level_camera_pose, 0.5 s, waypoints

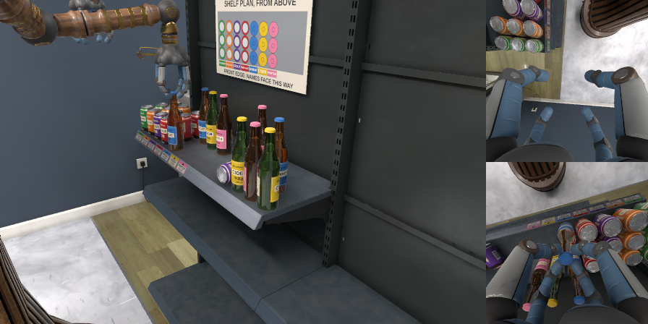R -261 279 1355, 0 100 0, 41 0 91, 30, tips 0 -27 177, 24 0 178, 0 23 177, -25 0 179. L -613 99 1544, 0 100 0, -7 0 -100, 100, tips 0 60 179, 59 0 179, 0 -60 179, -59 0 179. Base. Camera 502, 0 38 92, 100 -1 0
R435570589500600500541500591030t500500500i500500500m500500500r500500500 L347525636500600500493500400100t500500500i500500500m500500500r500500500 B500500500

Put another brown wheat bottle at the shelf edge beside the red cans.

R437554587500600500541500591040t500496501i505500500m500506501r496500500 Lt500499500
